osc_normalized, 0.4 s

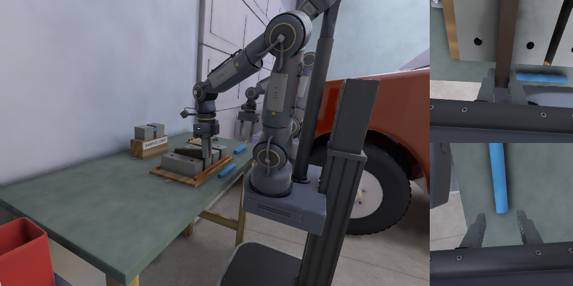R 292 -239 905, 0 16 -99, 100 -1 0, 47. L 289 227 915, -7 -5 -100, 0 -100 5, 17. Base. Camera -53 894 1167, 41 -87 -27, -89 -44 7

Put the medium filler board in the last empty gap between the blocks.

[0.000, 0.000, 0.000, 0.000, 0.000, 0.000, 0.15, -0.014, -0.011, -0.252, 0.065, -0.084, -0.004, 0.80, 0.000, 0.000, 0.000]
